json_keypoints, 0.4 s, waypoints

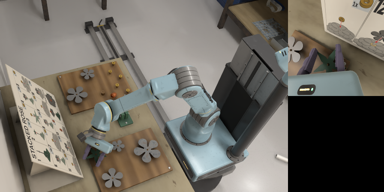R 651 43 24, 60 48 -64, 62 -79 -1, 49. Camera 799 595 1166, -34 -52 -79, -90 41 11
{"arm": {"points": [578.8, -13.9, 101.4, 629.4, 70.6, 24.7, 671.9, 16.2, 23.8]}}

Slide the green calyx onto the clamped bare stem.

{"arm": {"points": [513.1, -81.3, 215.3, 554.8, 6.6, 139.1, 597.5, -34.5, 138.1]}}
